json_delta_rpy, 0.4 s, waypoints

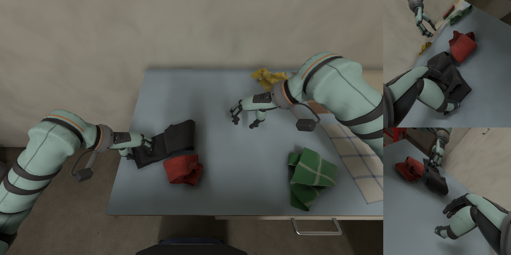R 494 -151 210, 1 -1 -100, 42 91 0, 30, tips 12 18 105, 18 61 105, 3 61 105. L 432 151 141, 3 -5 -100, -47 88 -5, 33, tips 12 -16 105, 18 -62 105, 4 -62 105. Base. Head 0 38. Camera 225 0 567, 58 0 -82, 0 -100 0

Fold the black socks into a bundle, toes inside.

{"right": {"position": {"x": 0.6, "y": 0.0, "z": 0.0}, "thumb": {"thumb_x": 0.0, "thumb_y": -0.1, "thumb_z": 0.0}, "index": {"index_x": 0.0, "index_y": 0.1, "index_z": 0.0}, "middle": {"middle_x": 0.1, "middle_y": -0.5, "middle_z": -0.1}}, "left": {"position": {"x": 2.4, "y": -3.9, "z": -3.8}, "rotation": {"roll": -0.1, "pitch": 0.1, "yaw": 0.0}, "grip": 0.18, "thumb": {"thumb_x": 1.2, "thumb_y": -9.3, "thumb_z": -1.3}, "index": {"index_x": -0.1, "index_y": 8.2, "index_z": -1.1}, "middle": {"middle_x": 0.0, "middle_y": 5.5, "middle_z": -0.8}}, "base": {"forward": 0.2, "left": 0.0, "turn_left": 0.0}, "head": {"pan": 0.1, "tilt": 0.0}}
